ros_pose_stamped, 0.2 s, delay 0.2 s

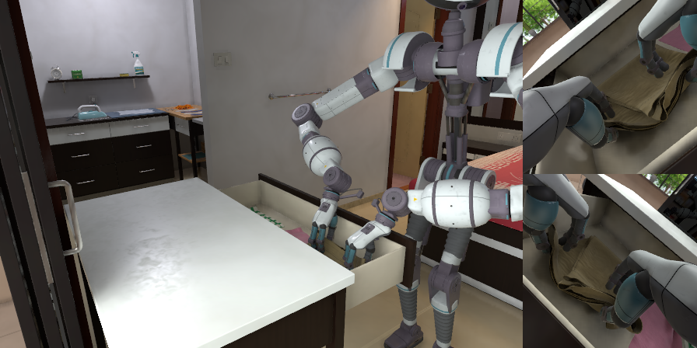R 546 -111 726, 1 1 -100, 97 26 1, 38, tips 21 27 152, 30 86 154, 6 86 155. L 552 63 720, 2 -1 -100, -98 17 -2, 23, tips 21 -36 153, 30 -79 154, 6 -80 154. Base. Camera 1387 784 1394, -51 -80 -30, -84 55 -3
right_pose: {position: {x: 0.5462, y: -0.1111, z: 0.7256}, orientation: {x: 0.609, y: 0.793, z: 0.008, w: 0.001}}
right_gripper: {position: 0.0384}
right_thumb: {thumb_x: 0.0209, thumb_y: 0.0269, thumb_z: 0.1524}
right_index: {index_x: 0.0298, index_y: 0.0858, index_z: 0.1542}
right_middle: {middle_x: 0.0056, middle_y: 0.0855, middle_z: 0.1545}
left_pose: {position: {x: 0.5524, y: 0.0628, z: 0.7201}, orientation: {x: -0.643, y: 0.766, z: -0.010, w: 0.005}}
left_gripper: {position: 0.0229}
left_thumb: {thumb_x: 0.0208, thumb_y: -0.0362, thumb_z: 0.1531}
left_index: {index_x: 0.0302, index_y: -0.0795, index_z: 0.1545}
left_middle: {middle_x: 0.0062, middle_y: -0.0797, middle_z: 0.1544}
base: {forward: 0.0000, left: 0.0000, turn_left: 0.000}

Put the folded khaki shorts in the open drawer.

right_pose: {position: {x: 0.5445, y: -0.1114, z: 0.7293}, orientation: {x: 0.609, y: 0.793, z: 0.002, w: -0.002}}
right_gripper: {position: 0.0475}
right_thumb: {thumb_x: 0.0220, thumb_y: 0.0216, thumb_z: 0.1532}
right_index: {index_x: 0.0298, index_y: 0.0914, index_z: 0.1547}
right_middle: {middle_x: 0.0056, middle_y: 0.0919, middle_z: 0.1545}
left_pose: {position: {x: 0.5505, y: 0.0631, z: 0.7239}, orientation: {x: -0.643, y: 0.766, z: -0.003, w: 0.001}}
left_gripper: {position: 0.0293}
left_thumb: {thumb_x: 0.0214, thumb_y: -0.0322, thumb_z: 0.1531}
left_index: {index_x: 0.0302, index_y: -0.0831, index_z: 0.1544}
left_middle: {middle_x: 0.0062, middle_y: -0.0839, middle_z: 0.1544}
base: {forward: -0.0002, left: 0.0001, turn_left: 0.000}
